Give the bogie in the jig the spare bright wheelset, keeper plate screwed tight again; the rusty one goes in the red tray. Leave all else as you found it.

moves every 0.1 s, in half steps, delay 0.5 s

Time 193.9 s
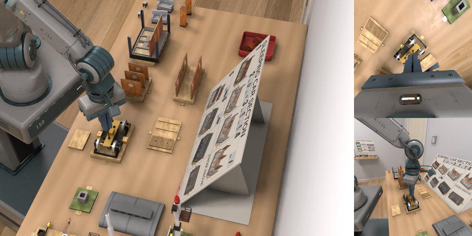C551 R451775465501600500407501463002e385674506

R501502501500622500500
R501502501501620501500
R501502501503620500500
R500502500501620499500
R501502501501620499500
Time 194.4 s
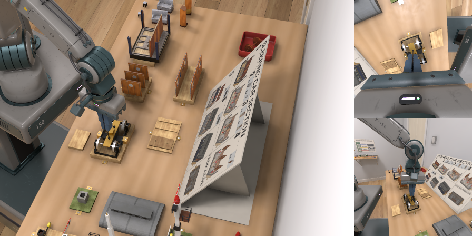C551 R451775465501600501426500568002e388673509

R503502500501620499500
R503502500501620499500
R501502499501620499500
R500502500501620499500
R500502500500620500500
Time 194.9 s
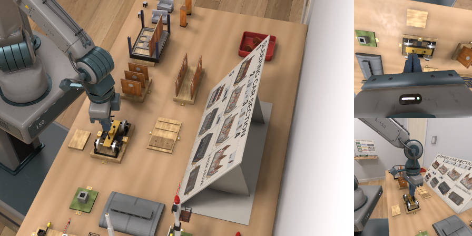C551 R451775465501600501529499596002e389673511

R501502501500620500500
R501502499501620499500
R500502500501620499500
R500502500501620499500e500500497
R500502500500620500500
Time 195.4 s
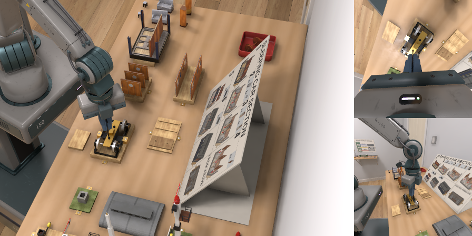C551 R451775465501600500600499504002e391673513

R500502500503620500500
R500500500501612501500
R500496500500570500500
R500490500500516500500
R500490500500454500500
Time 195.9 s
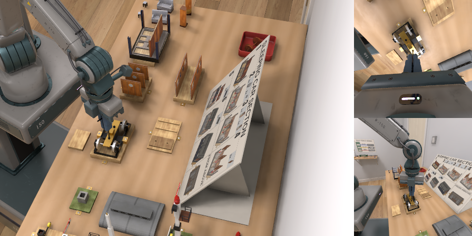C551 R451775465501600500556499417002e391672514

R501496499500406500500
R501500499499384499500
R500500500499382499500
R500498500500382500500
R500500500500382500500
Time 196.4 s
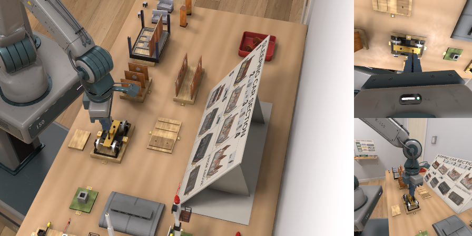C551 R451774465501600500502500400002e391672515

R500500500500380500500
R500500500499380499500
R500500500499382499500
R500500500500382500500e493502490
R500500500499380501500
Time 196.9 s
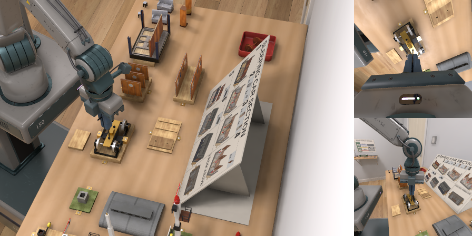C551 R451774465501600501589499454002e391672514

R500500500500382500500
R501500501500382500500
R500500500499380499500
R500500500499380499500
R499500501499382499500
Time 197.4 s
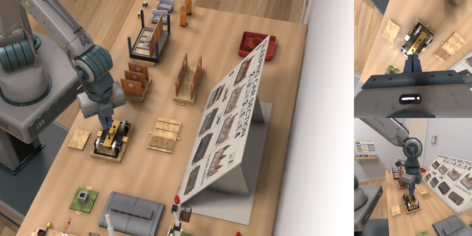C551 R451774465501600501580498560002e389673512

R500500500500382500500
R500500500499380501500e491502489
R500500500499380499500
R497500500500382500500
R499500501500382500500
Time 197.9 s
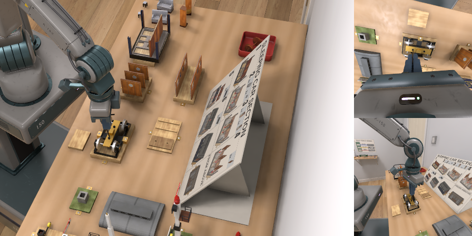C551 R451774465501600501480499598002e389673511

R500500500499382499500
R500500500499380499500
R500500500500388500500e488502483
R500502500500432500500
R499504499500476500500
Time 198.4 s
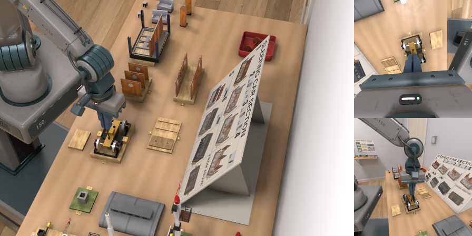C551 R451774465500600501403500525002e387673509

R501508501
R501508499
R500506500
hold
hold
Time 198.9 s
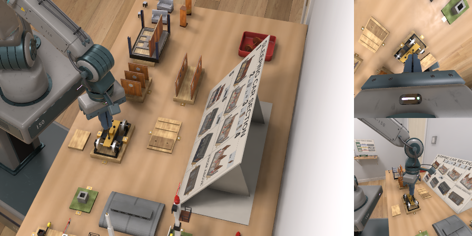C551 R451774465501600500418501442002e385673506

R500502500501550499500
R500502500501600499500
R501502501501618501500
R501502501501620501500
R501502501500620500500
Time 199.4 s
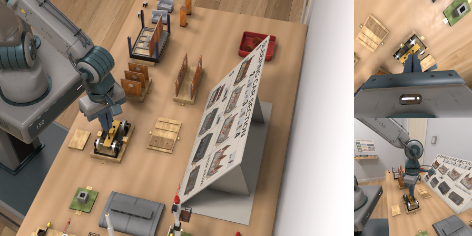C551 R451775465500600500419500442002e385674506

R501502501500620500500
R500502500503622500500
R500502500503622500500
R501502501501620499500
R501502501500620500500
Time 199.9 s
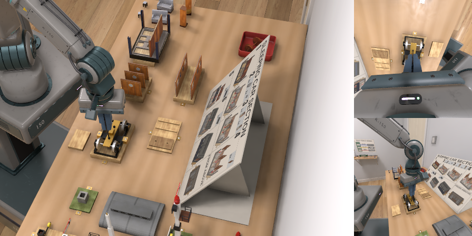C551 R451775465501600500404500529002e387673509

R503502500501620501500
R503502500503620500500
R500502500501620499500
R501502501500620497500
R501502501501620499500
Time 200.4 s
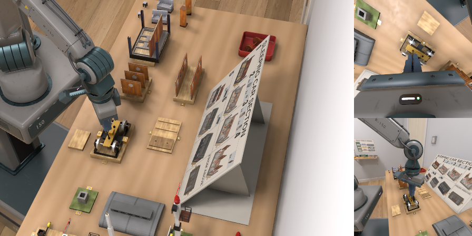C551 R451775465501600500485500599002e389673511

R501502499503620500500
R501502499503620500500
R501502501500620500500
R501502501500620500500
R500502500500620500500
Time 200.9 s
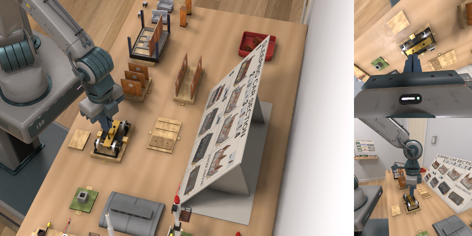C551 R451776465501600500588499547002e391673513

R500502500501620499500
R500502500500622500500
R501502501500622500500
R500500500500612500500
R500496500501570499500
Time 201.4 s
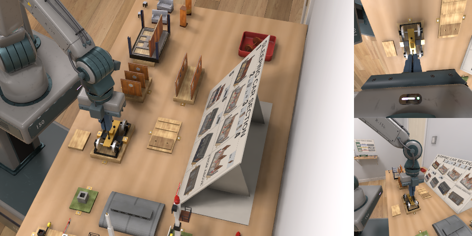C551 R451776465501600500587499450002e392673514

R501490499501516499500
R501490499500454500500
R500494500499406501500e491500495
R500500500500384500500
R500500500500382500500
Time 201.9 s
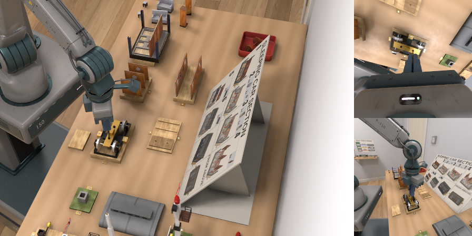C551 R451775465501600500496500400002e392672515

R500500500499382499500
R500500500499380499500
R500500500500380500500
R500500500500382500500
R500500500500382500500
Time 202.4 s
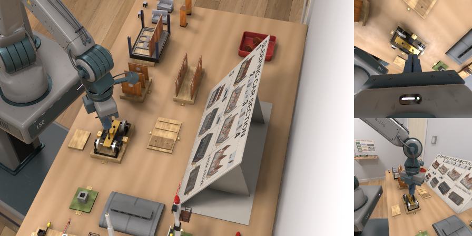C551 R451774465501600500568500427002e391673514

R500500500500380500500
R500500500499380499500
R500500500499382499500
R500500500497382500500e493500490
R500500500499380501500
